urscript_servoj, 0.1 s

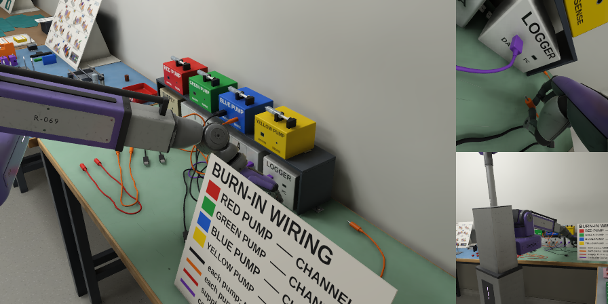R joints -4 71 80 -39 -40 25, 687 -39 830, -2 -39 -92, 100 -9 2, 0, tips 18 40 103, 18 61 104, 7 32 69, -8 29 64, -17 31 56. Torso joints 704. Base. Camera 443 -879 1530, 16 84 -51, 98 -19 -1
servoj([-0.0660, 1.2345, 0.080, -0.6815, -0.6980, 0.4326])
rq_move(255)
set_thumb([0.018, 0.040, 0.103])
set_index([0.018, 0.061, 0.104])
set_middle([0.007, 0.032, 0.069])
set_ring([-0.008, 0.029, 0.064])
set_little([-0.017, 0.031, 0.056])
set_torso([0.704])
set_base([0.000, 0.000, 0.0000])

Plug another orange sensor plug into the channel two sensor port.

servoj([-0.1222, 1.2017, 0.087, -0.7039, -0.7246, 0.5457])
rq_move(254)
set_thumb([0.019, 0.049, 0.098])
set_index([0.019, 0.054, 0.100])
set_ring([-0.008, 0.029, 0.063])
